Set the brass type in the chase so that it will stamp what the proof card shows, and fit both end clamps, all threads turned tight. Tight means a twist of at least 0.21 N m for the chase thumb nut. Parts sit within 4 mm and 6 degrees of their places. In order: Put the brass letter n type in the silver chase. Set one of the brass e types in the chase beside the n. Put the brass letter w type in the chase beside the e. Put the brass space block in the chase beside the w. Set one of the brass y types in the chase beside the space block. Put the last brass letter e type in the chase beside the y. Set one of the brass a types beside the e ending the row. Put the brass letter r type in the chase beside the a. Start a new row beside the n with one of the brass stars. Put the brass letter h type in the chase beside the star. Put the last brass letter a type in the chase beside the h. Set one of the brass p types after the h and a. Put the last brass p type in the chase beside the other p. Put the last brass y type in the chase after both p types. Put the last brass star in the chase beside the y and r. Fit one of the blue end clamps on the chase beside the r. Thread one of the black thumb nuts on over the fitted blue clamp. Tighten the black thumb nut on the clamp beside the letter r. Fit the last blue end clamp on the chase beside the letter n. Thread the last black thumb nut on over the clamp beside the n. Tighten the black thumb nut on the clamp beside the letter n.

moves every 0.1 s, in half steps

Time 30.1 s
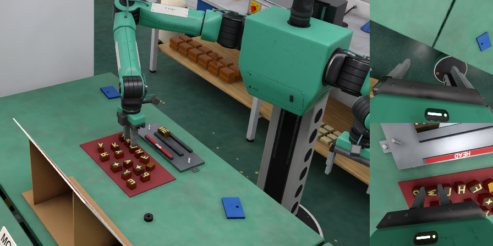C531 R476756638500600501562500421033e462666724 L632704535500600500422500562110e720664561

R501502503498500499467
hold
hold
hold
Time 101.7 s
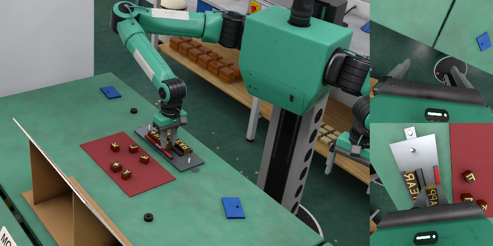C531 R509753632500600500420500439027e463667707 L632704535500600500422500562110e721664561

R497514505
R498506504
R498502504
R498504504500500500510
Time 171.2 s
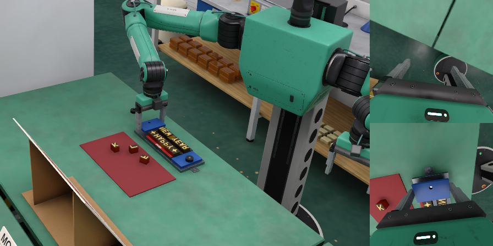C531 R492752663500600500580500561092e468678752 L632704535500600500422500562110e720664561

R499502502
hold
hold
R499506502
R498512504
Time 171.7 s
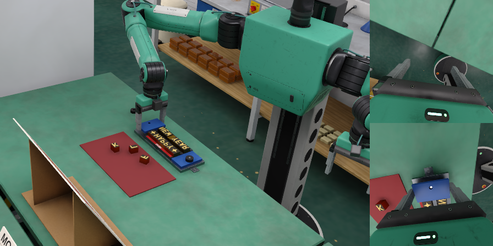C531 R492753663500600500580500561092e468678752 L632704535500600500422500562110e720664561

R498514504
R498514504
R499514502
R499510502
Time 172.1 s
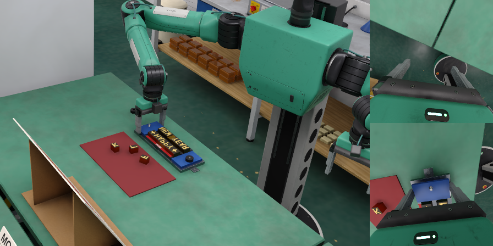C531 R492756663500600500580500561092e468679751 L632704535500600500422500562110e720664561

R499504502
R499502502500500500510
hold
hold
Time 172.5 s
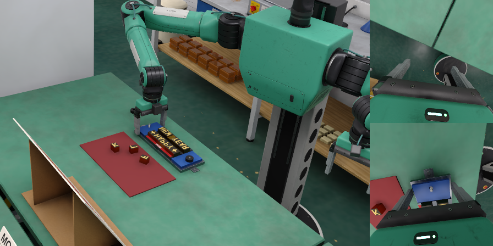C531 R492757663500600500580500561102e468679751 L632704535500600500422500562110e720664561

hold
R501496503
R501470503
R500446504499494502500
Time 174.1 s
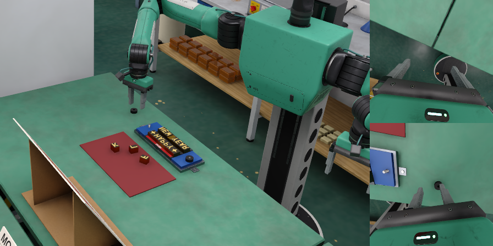C531 R477751695500600500412500547044e487673784 L632704535500600500422500562110e720664561

R483530536500418500500e517502519
R489516523500438500500e510500511
R496506514500466500500e503498504
R499504506e498500499
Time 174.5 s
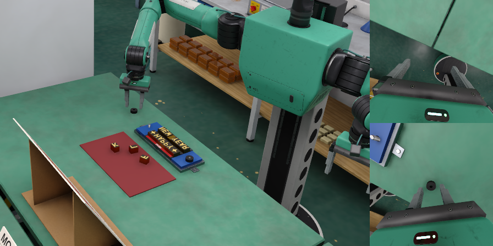C531 R474754699500600500401500511044e490673787 L632704535500600500422500562110e720664561

Re497502496
R502502501
hold
hold
hold
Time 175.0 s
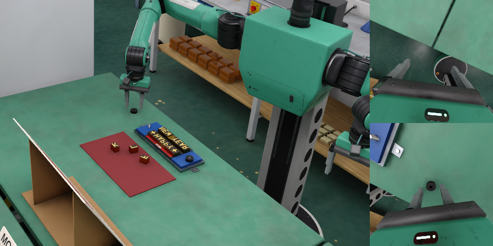C531 R474755699500600500401500511044e490673787 L632704535500600500422500562110e720664561

R503516499
R504530497
R502526496
R501514498500498500460
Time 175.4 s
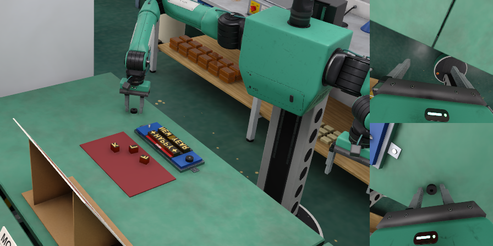C531 R475760698500600500401500511044e488674785 L632704535500600500422500562110e720664561

R502504501499498502460
R504504502500500500463
hold
R501500503
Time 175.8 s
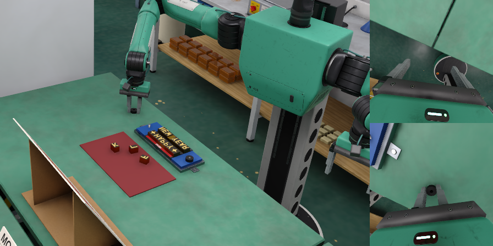C531 R475760698500600500401500510026e488674785 L632704535500600500422500562110e720664561

R501480503
R502456501500494500500
R506442492500468500500
R512444484500438500500
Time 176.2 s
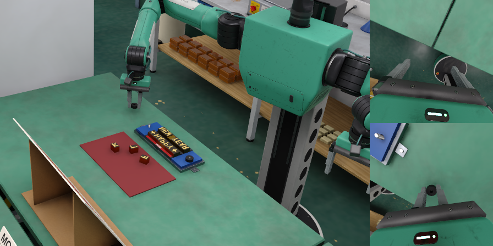C531 R475752697500600500400500500026e489673786 L632704535500600500422500562110e720664561

R515462474500416500500
R519480465500402500500
R521492461500398500500
R521498461500398500500
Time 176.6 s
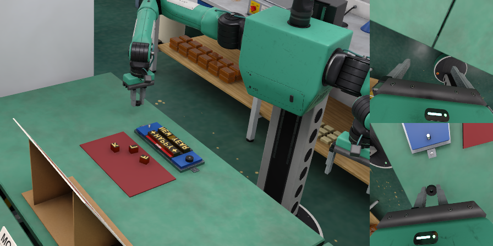C531 R479747690500600500423500436026e485674782 L632704535500600500422500562110e720664561

R521498461500398500500
R521498461500398500500
R521498461500398500500
R522500462498398499500e472500456 Le497500501
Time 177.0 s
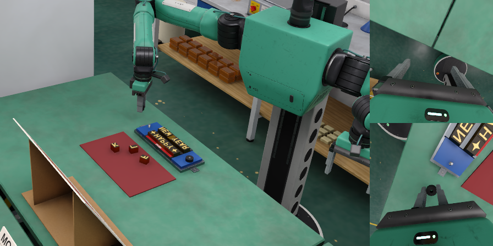C531 R483747682500600500489500401026e479676773 L632704535500600500422500562110e720664561

R522500462498398499500
R519496460499398502500
R521500461500398500500
R521500461500398500500
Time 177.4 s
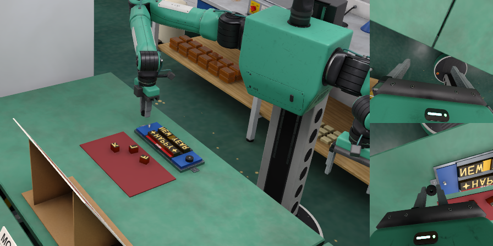C531 R487747673500600500561500421026e473676764 L632704535500600500422500562110e720664561

R519500465500396500500e476498453
R516500470500400500500
R513502477500418500500
R511508485498438499500
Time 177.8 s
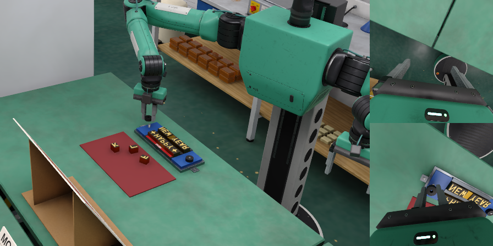C531 R491748666500600501598500481026e469676755 L632704535500600500422500562110e720664561

R505508494497466501500
hold
R501502503500498500500
hold
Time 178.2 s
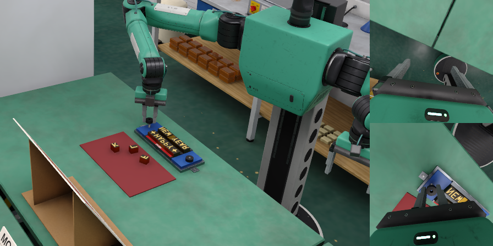C531 R491749665500600500600500496026e469676754 L632704535500600500422500562110e720664561

hold
R500500500
hold
hold
R501498503
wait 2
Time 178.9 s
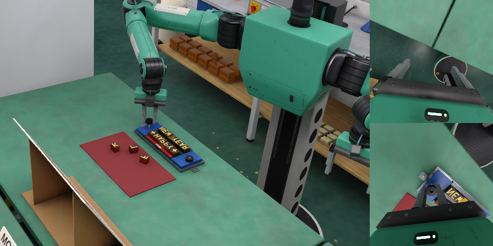C531 R491749665500600500600500496026e469676754 L632704535500600500422500562110e720664561

R503502504
R504504506
R504504506
hold
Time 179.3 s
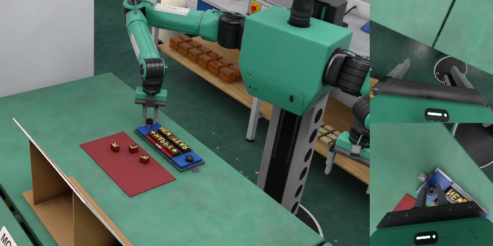C531 R492750666500600500600500496026e469677754 L632704535500600500422500562110e720664561

R501500503
hold
hold
R500502500
R498506499
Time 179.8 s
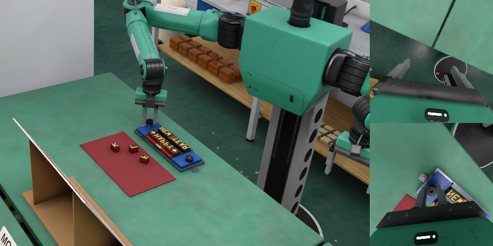C531 R491751666500600500600500496026e469677754 L632704535500600500422500562110e720664561

R498506499
R501504498
R502504501
R502506501
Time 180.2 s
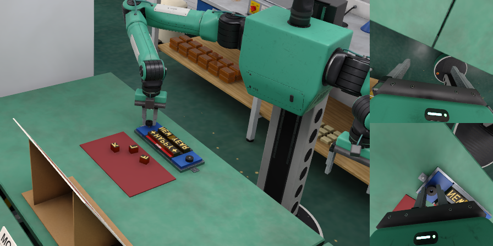C531 R491752665500600500600500496026e469677754 L632704535500600500422500562110e720664561

R501506503
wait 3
R500504504
R498504504
hold
R499504502
R500504500
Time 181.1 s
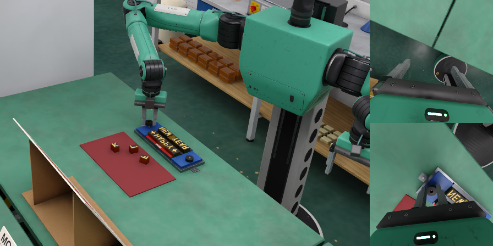C531 R491752665500600500600500496026e469677754 L632704535500600500422500562110e720664561

hold
R503504499
R504504502
hold
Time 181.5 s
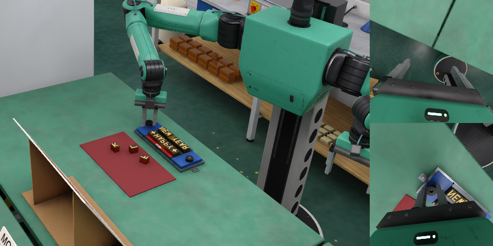C531 R491752665500600500600500496026e469677753 L632704535500600500422500562110e720664561

R505504504
hold
R502504505
hold
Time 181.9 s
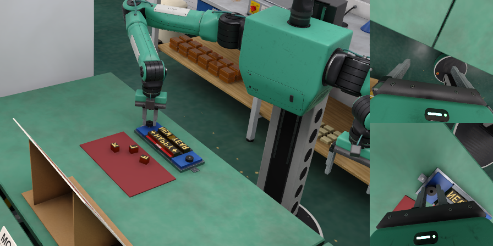C531 R491752665500600500600500496026e469677754 L632704535500600500422500562110e720664561

R498498504
hold
R499498502
R500500500
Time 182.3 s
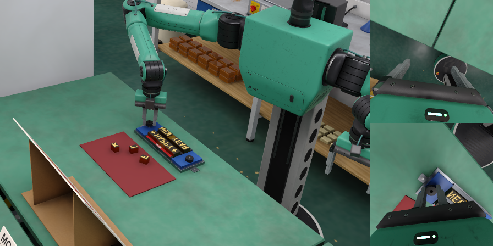C531 R491752665500600500600500496026e469677754 L632704535500600500422500562110e720664561

hold
R500500500
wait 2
R500502500
R500504500500508500500
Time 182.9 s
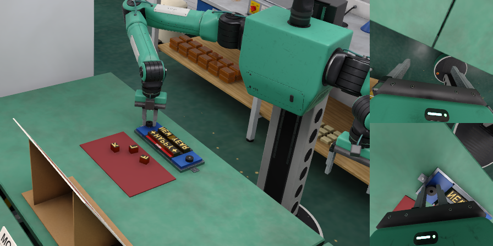C531 R491753665500600500600500496026e469677754 L632704535500600500422500562110e720664561

R502504501500548500500
R500500500499592502500
R499500502500612500500e499498497
R499500502500616500500
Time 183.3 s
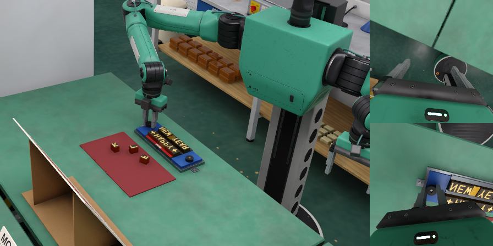C531 R492753665500600500582500443025e469678753 L632704535500600500422500562110e720664561

R500500500500616500500
R500500500500618500500
R498500499500616500500
R498498499500616500500e498498495
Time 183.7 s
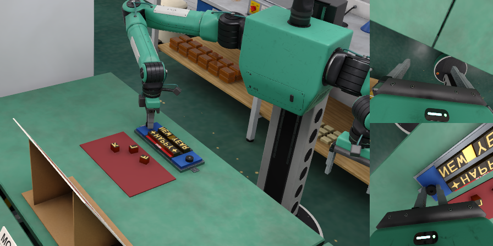C531 R492753665500600500510500400025e469679753 L632704535500600500422500562110e720664561

R498498499500618500500
R497500501500618500500
R497500501500618500500
R497500501500616500500
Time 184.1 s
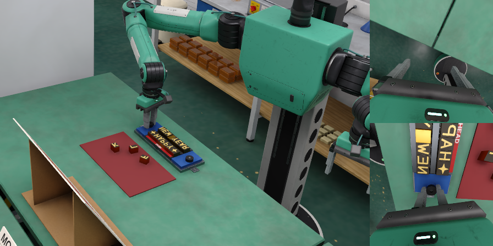C531 R492753665500600500430500429025e469679753 L632704535500600500422500562110e720664561

R496500500500616500500e498500499
R496500500500616500500
R495500502500618500500
R496500503500618500500
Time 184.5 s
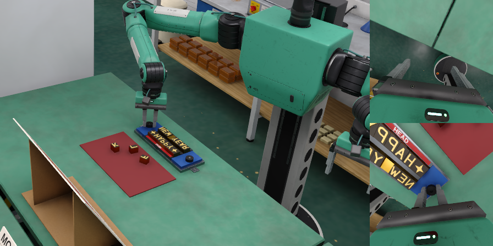C531 R491753665500600500400500508025e469680753 L632704535500600500422500562110e720664561

R496500503500616500500e499498502
R496500503500618500500
R496500503500616500500
R496500503500616500500
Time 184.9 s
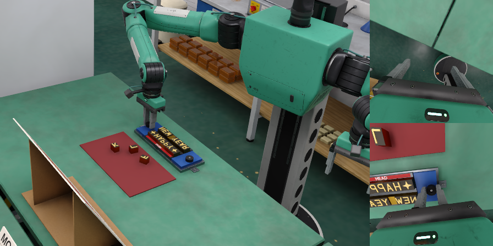C531 R491753665500600500442500582025e469680754 L632704535500600500422500562110e720664561

R496500503500616500500
R498500504500618500500e499498502
R498498504500618500500
R498498504498616499500
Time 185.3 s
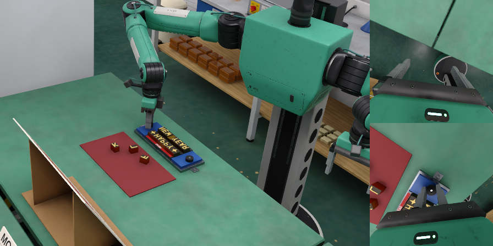C531 R491753665500600500514500599025e469681754 L632704535500600500422500562110e720664561

R498498504498618499500
R498498504500610500500
R498498504500568500500
R498498504500526500500
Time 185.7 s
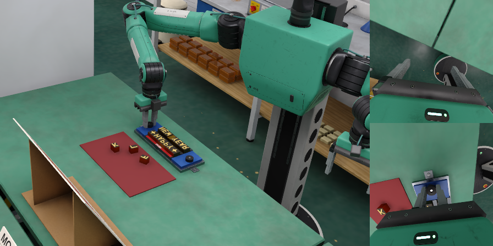C531 R491754665500600500583500556025e469682754 L632704535500600500422500562110e720664561

hold
hold
R499496502500450500511e497492496
R498496499499400502500
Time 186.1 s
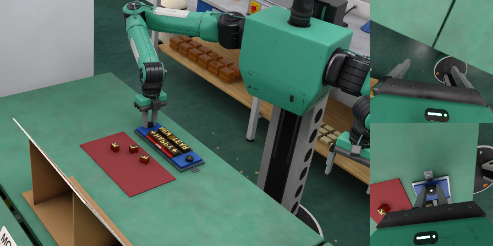C531 R491753665500600500576500565035e469681754 L632704535500600500422500562110e720664561

R500496500499380502500
R502498501500378500500
R502498501500380500500e497494496
R501498503500380500500
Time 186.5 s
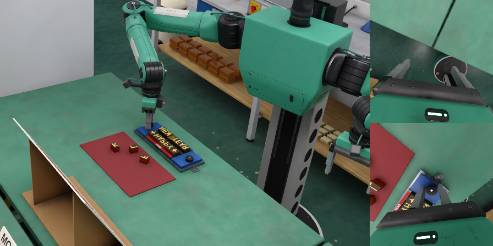C531 R491753665500600500496500600036e469680754 L632704535500600500422500562110e720664561

R501498503500382500500
R501500503500380500500
R502500501498380499500
R502498501498380499500e499494497
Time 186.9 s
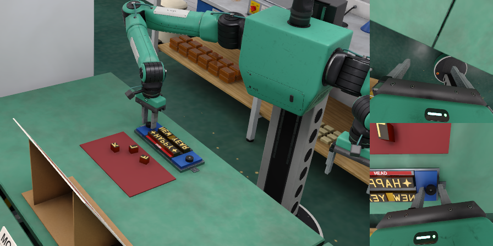C531 R491753665500600500419500559036e469680754 L632704535500600500422500562110e720664561

R499498502500382500500
R500498500499380502500
R502500501500380500500
R501498503500380500500e498494495
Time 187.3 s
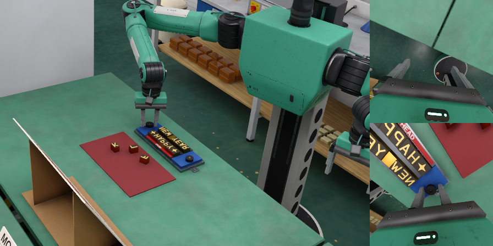C531 R491753665500600500404500473036e469680753 L632704535500600500422500562110e720664561

R501498503498382499500
R501498503498382499500
R501498503500382500500
R500498500500380500500e497496496
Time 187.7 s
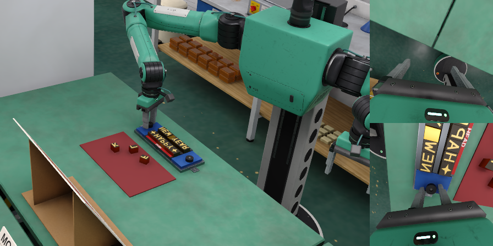C531 R491753665500600500460500408036e469679754 L632704535500600500422500562110e720664561

R502500501500380500500
R502500501500380500500
R502498501500382500500
R499498502499380502500e498492495
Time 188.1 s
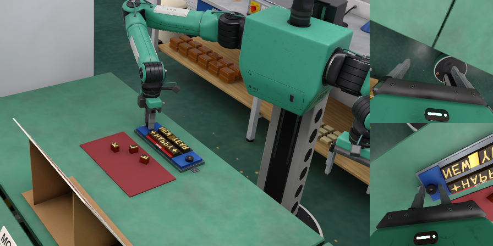C531 R491753665500600500547500412036e469679753 L632704535500600500422500562110e720664561

R501498503499380502500
R502498501500398500464
R501500503501480498500
R499500502500570500500
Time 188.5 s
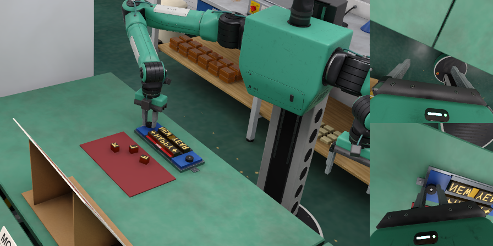C531 R491753665500600500588500453027e468678753 L632704535500600500422500562110e720664561

R499500502500614500500
R499500502500620500500e498498499
R499500502500620500500
R499500502500620500500
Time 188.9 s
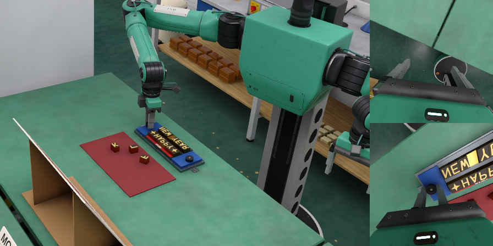C531 R491753665500600500522500402027e469678753 L632704535500600500422500562110e720664561

R499500502500620500500
R499500502500620500500
R499500502500620500500e499500497
R499500502500620500500
